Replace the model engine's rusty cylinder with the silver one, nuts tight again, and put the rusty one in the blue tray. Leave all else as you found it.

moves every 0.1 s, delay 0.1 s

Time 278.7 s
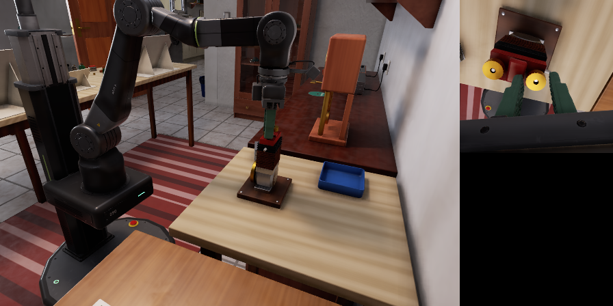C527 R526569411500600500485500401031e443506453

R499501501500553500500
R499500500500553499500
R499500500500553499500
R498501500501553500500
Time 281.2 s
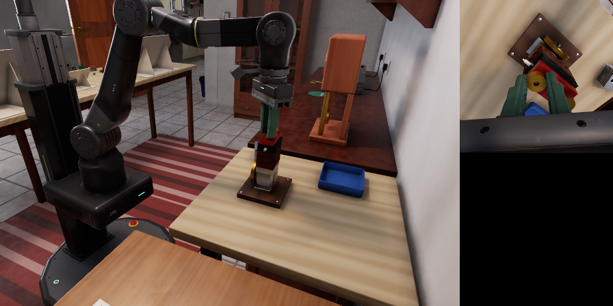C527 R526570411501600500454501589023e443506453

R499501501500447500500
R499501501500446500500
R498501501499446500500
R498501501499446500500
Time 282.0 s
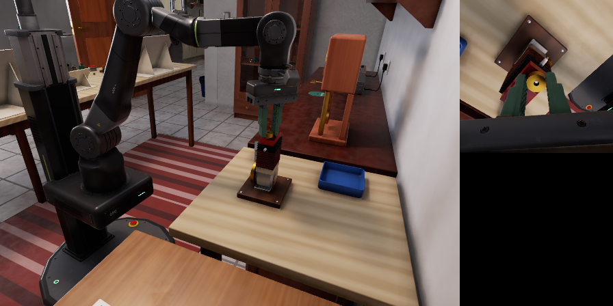C527 R527569411501600499411501455023e443506453

R497501501500446501500
R497501501500446501500
R497501501500446501500
R497501501499446501500
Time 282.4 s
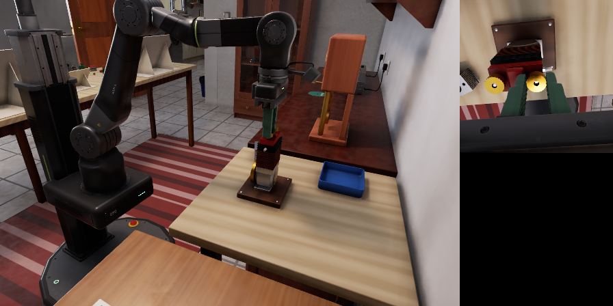C527 R527569411501600500469501405023e443506453

R497501501499446501500
R497500501499446501500
R497500500500447501500
R497500500500447500500
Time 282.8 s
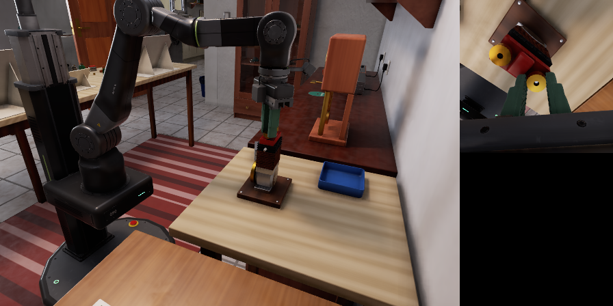C527 R527569411501600500545500411023e443506453

R497500500499446500500
R497500500499446500500
R497500500499446500500
R498500500499447500500
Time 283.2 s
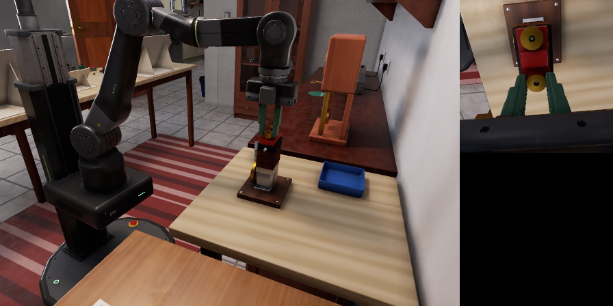C527 R527569412501600500595499469023e443506453

R498501500499447500500
R498500500500446500500
R498500500500446500500
R498500500500447500500
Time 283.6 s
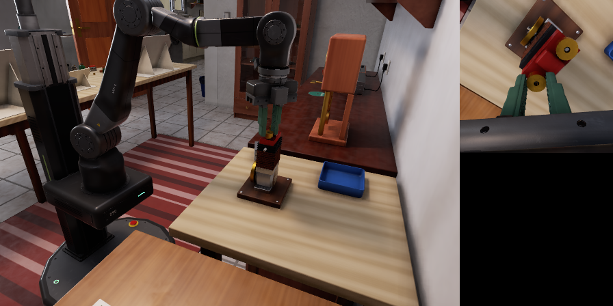C527 R527569412501600500589499546023e443506453

R498500500499451500500
R498500500499469500500
R499500500500488500500
hold
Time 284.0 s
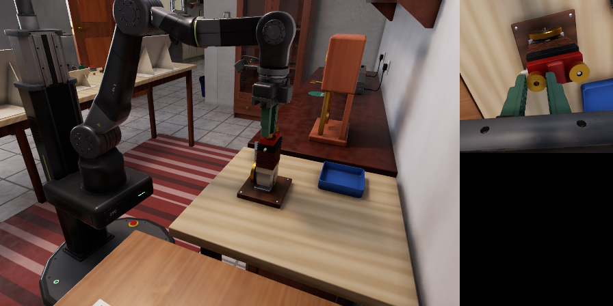C527 R526569411501600500551500586023e443506453

hold
R499501500500500500514
R499501500500500500508
hold
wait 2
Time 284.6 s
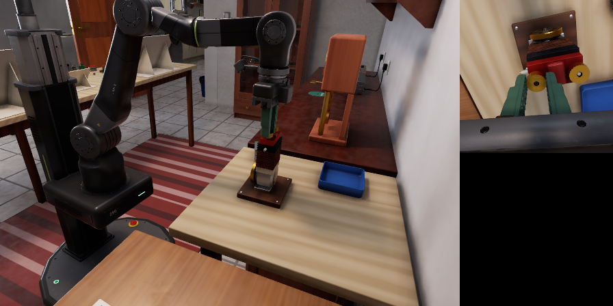C527 R526569411501600500550500587031e443506453

hold
R498500500500504500500
R499500500500522500500
R499500500500541500500
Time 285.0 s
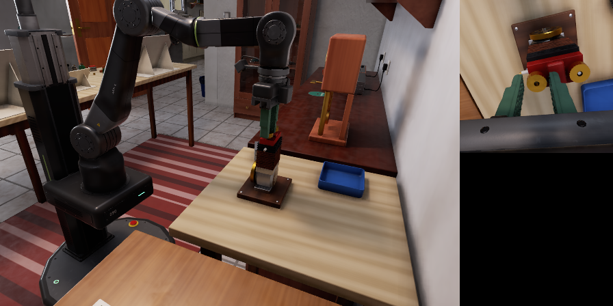C527 R526569411500600500555500584031e443506453

R499501501500551500500
R499501501500553500500
R499500500500553500500
R499500500500553500500
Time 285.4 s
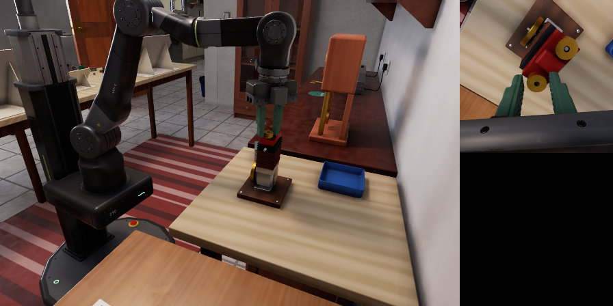C527 R526569412500600500597500524031e443506453

R499501500500553500500
R499501500500553500500
R499501500500553499500
R498500500500553499500
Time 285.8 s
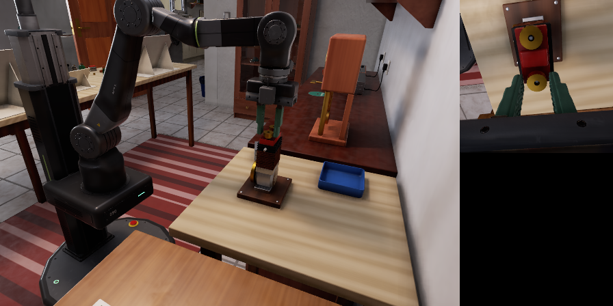C527 R527569411500600500586500449031e444506453

R498500500501553500500
R499500500501553500500
R500501500500553500500
R499501501500553500500
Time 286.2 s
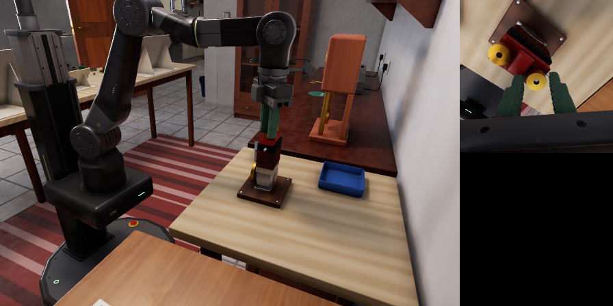C527 R526569411500600500524500403031e443506453

R499501501500553500500
R499500500500553500500
R499500500500553500500
R499501500501553499500
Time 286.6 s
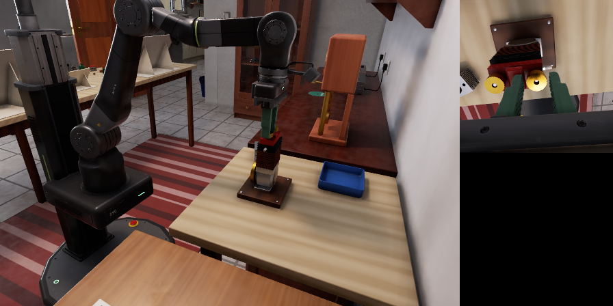C527 R527569411500600500449500414031e444506453

R499501500501553499500
R498501500500553500500
R499501500500553500500
R499501501500553500500
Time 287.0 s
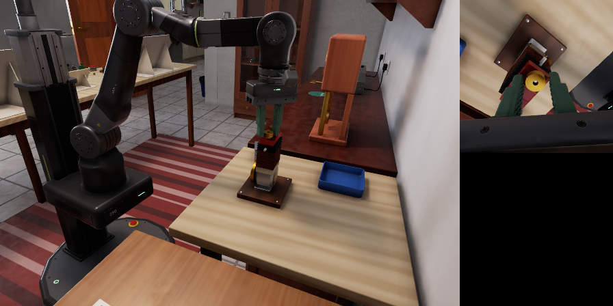C527 R526570411500600500403500476031e443506453

R499500500500553500500
R499500500500553500500
R499500500500553499500
R499501500500553499500
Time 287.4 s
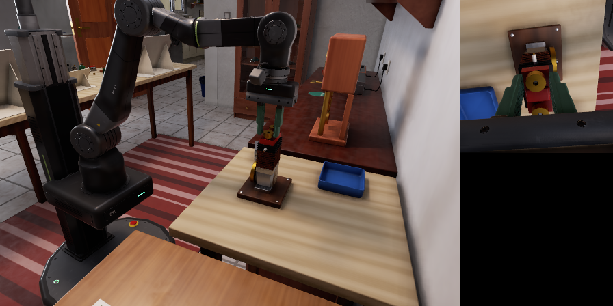C527 R527570411500600500414500551031e444507453

R498501500500553499500
R499501500501550500500
R499500501500531500500
R499500500500511500500
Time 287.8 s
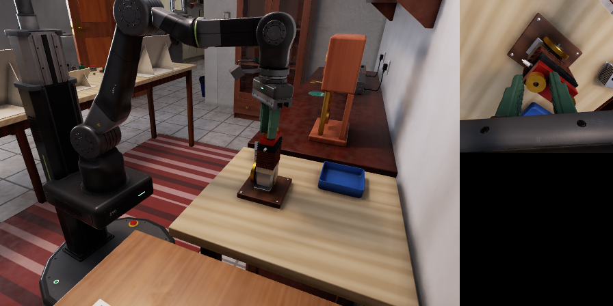C527 R526570411500600500470500596031e443506453

hold
R499500500500500500469
hold
hold
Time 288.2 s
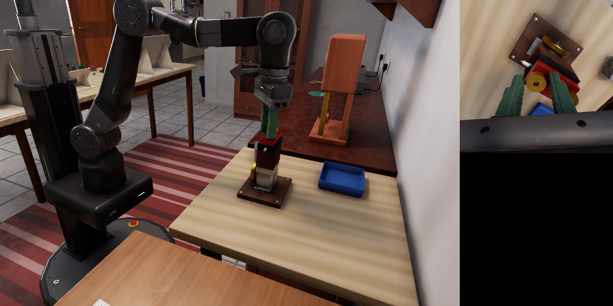C527 R526569411500600500474500597031e443506453

R499501500
hold
hold
R498501501500497500500
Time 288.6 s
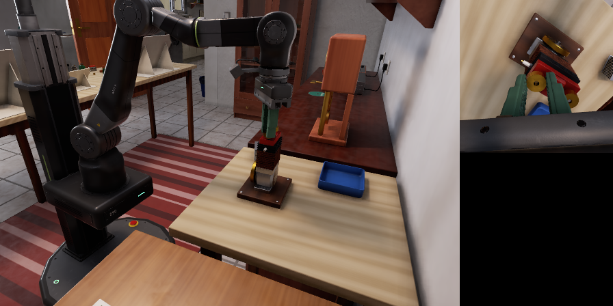C527 R527569411500600500474500597023e443506453

R498501501500478500500
R498501501500457500500
R498501501500447500500
R498501501500445500500
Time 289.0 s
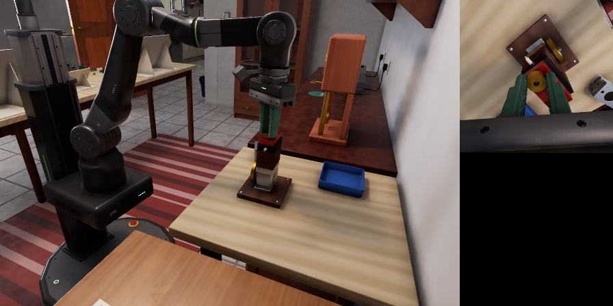C527 R527569411500600500438501578023e443506453

R498501501500445500500
R498501501500445500500
R498501501500445500500
R498501501500445500500
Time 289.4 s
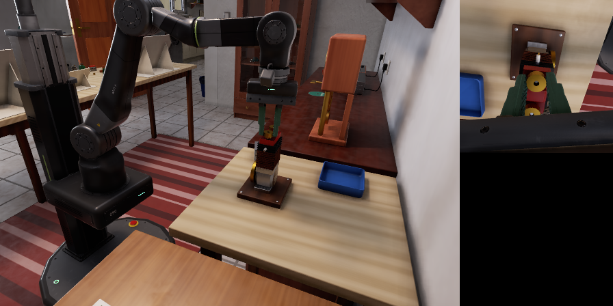C527 R527569411501600500400501509023e443506453

R498501501499445500500
R498501501499445500500
R498501501500445500500
R498501501500445501500
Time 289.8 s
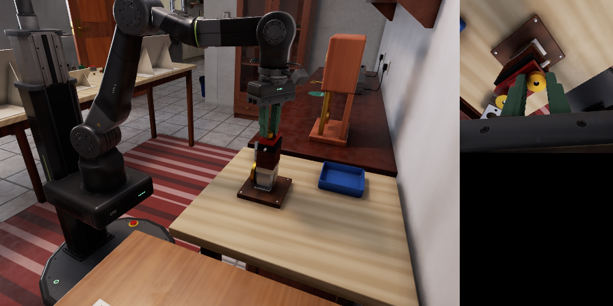C527 R527569411501600500424500435023e443506453

R498501501500445501500
R497501501500444501500
R497501501499444501500
R497501501499445501500
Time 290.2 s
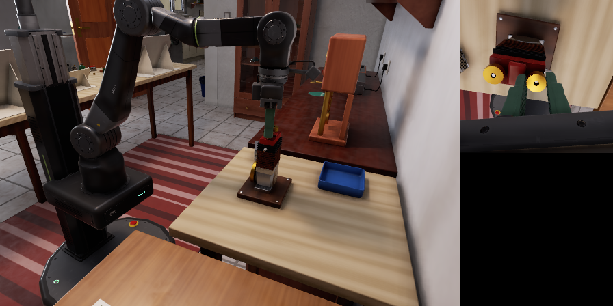C527 R527569411501600500495500400023e443506453

R497501501500445501500
R497501500500445501500
R498501500499445500500
R498501500499445500500
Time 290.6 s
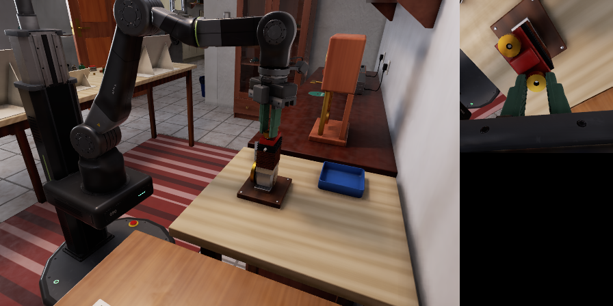C527 R527569411501600500568500427023e443506453

R498501500500445500500
R498501500500445501500
R498501500499445500500
R498500500499449500500
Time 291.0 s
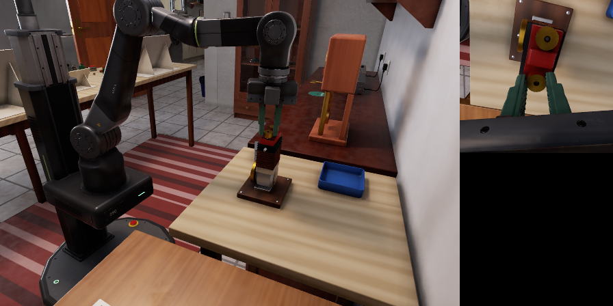C527 R527569411500600500600500499023e443506453

R498499500500468500500
R498497500
hold
hold
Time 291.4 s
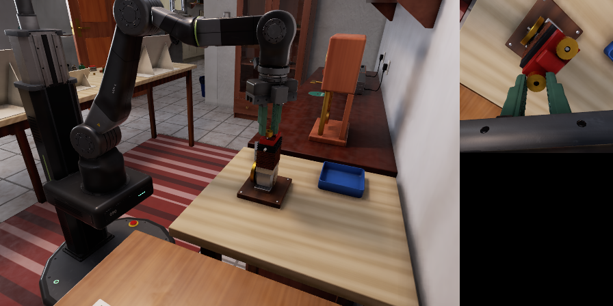C527 R526569411501600500593499537023e443506453

hold
R499492500
R497485500500502500500
R490485501500511500500
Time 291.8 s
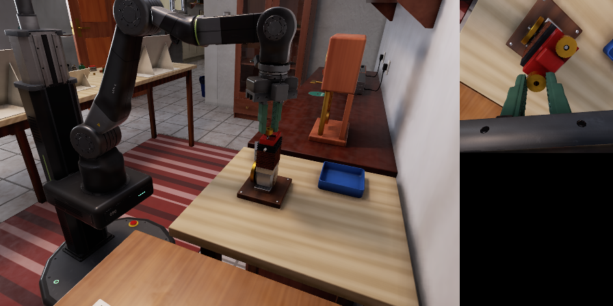C527 R526566411500600500593500536023e443506453

R481491502500522500500
R470501504500534500500
R464512504500543500500
R463522504500547500500
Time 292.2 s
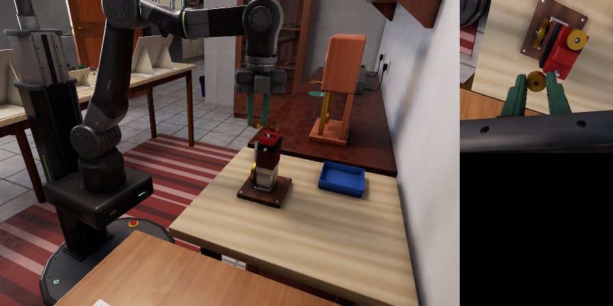C527 R517564413501600500600499499023e436502454

R466528504500549500500
R471533504501550500500
R475537503501550500500
R480540502500549500500
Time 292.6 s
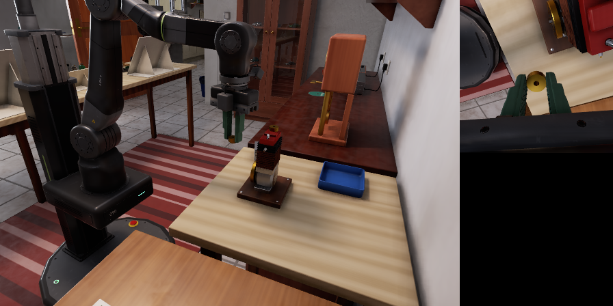C527 R504577415501600500574500432023e425498457

R484541501500549500500
R489543501500550500500
R492544501500549500500
R495541501500543500500
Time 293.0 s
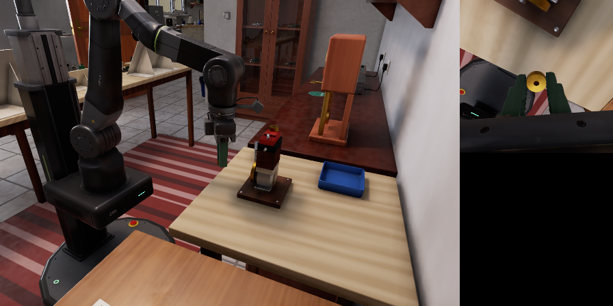C527 R498595415500600500509500400023e424498457

R497536501501534500500
R498528500501520500500
R499522500
R499516501
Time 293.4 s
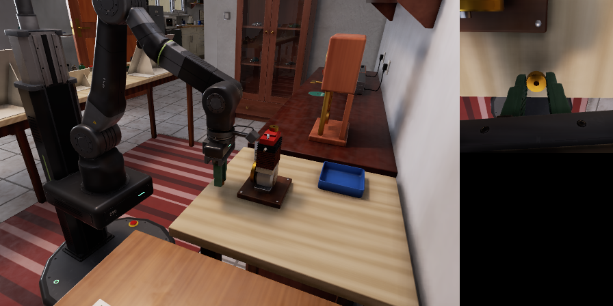C527 R497609415500600500469500405023e430500455

R500512501
R500506500
R499502500
hold
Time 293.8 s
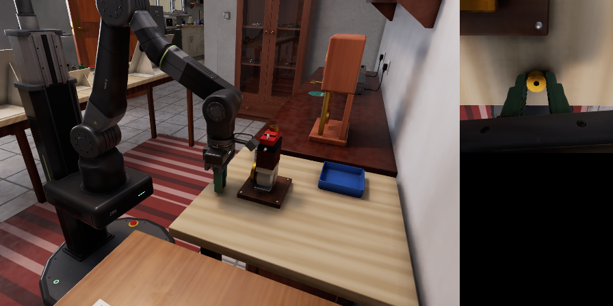C527 R497613415500600500469500405023e433501454

hold
R499501500500500500515
R499501500500500500512
hold
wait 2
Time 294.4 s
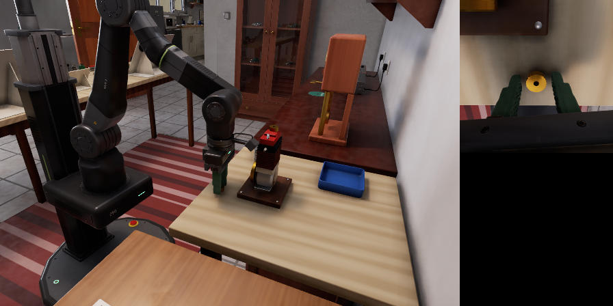C527 R497613415500600500469500405038e433501454

hold
hold
hold
R499492500499502500500
R499483501500506500500
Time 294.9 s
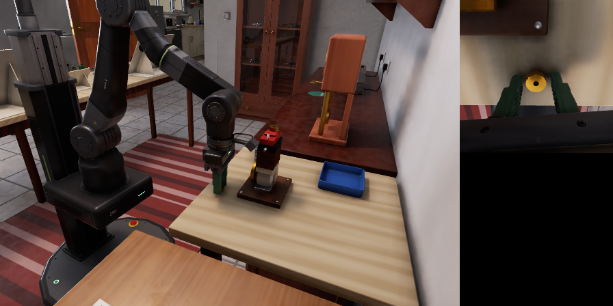C527 R497613415500600500468500405035e433501454

R500473501500518499500
R501466500500532500500
R504459501500542500500
R507456502500547500500
